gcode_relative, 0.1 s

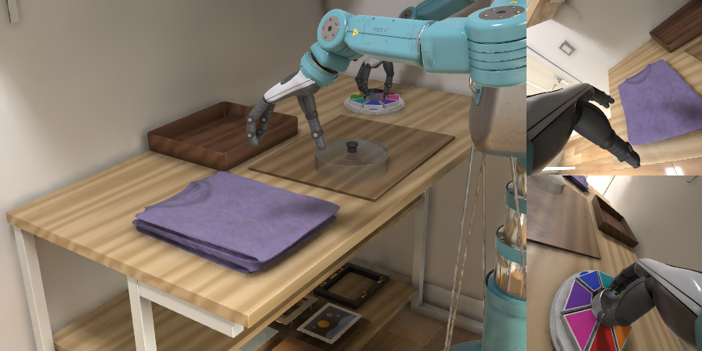R 456 -511 48, 6 4 -100, 84 53 7, 42, tips 15 14 124, 21 70 125, 4 71 125. L 430 390 234, 0 0 -100, -100 0 0, 96, tips 15 12 123, 21 -106 124, 4 -106 125. Base. Camera 55 1531 698, 32 -86 -40, -94 -33 -4

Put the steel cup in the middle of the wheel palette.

T1 G91 G1 X1.0 Y0.9 Z-1.2 A-0.7 B1.1 C0.0 S27.2
